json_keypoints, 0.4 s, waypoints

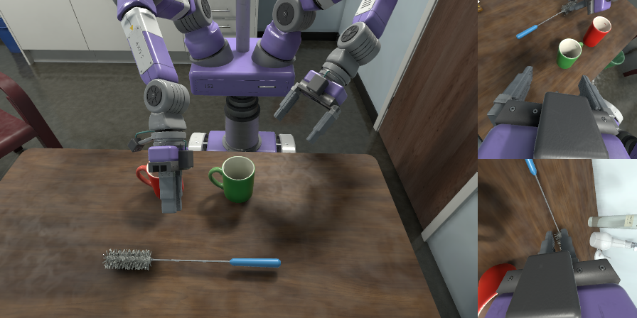R 724 -133 863, 72 6 -69, 69 -18 70, 17. L 540 132 929, 49 -58 -65, -77 -64 0, 94. Camera 1063 15 1369, -68 -2 -73, -3 100 0
{"right": {"points": [638.1, -140.1, 946.2, 711.3, -129.7, 850.0, 736.9, -136.3, 875.8]}, "left": {"points": [481.5, 202.1, 1006.9, 496.6, 95.4, 929.2, 583.8, 168.8, 929.0]}}

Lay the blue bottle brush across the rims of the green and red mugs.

{"right": {"points": [656.1, -120.6, 898.3, 736.6, -120.7, 807.4, 760.2, -120.8, 835.8]}, "left": {"points": [475.4, 233.8, 1021.6, 490.3, 127.0, 944.0, 577.7, 200.2, 943.8]}}
